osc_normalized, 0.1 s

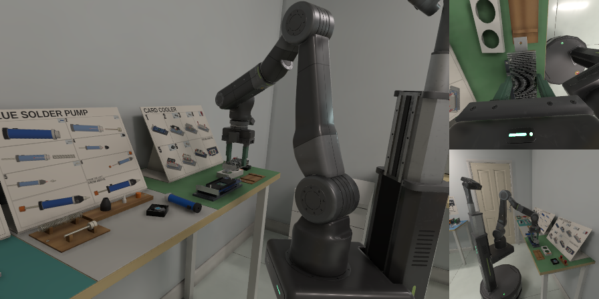R 248 -384 97, -1 -1 -100, -85 53 0, 51. Base. Camera 382 706 360, -8 -98 -20, -100 6 8

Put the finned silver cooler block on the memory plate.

[0.077, 0.102, -0.014, 0.004, 0.001, -0.005, 0.25, 0.000, 0.000, 0.000]
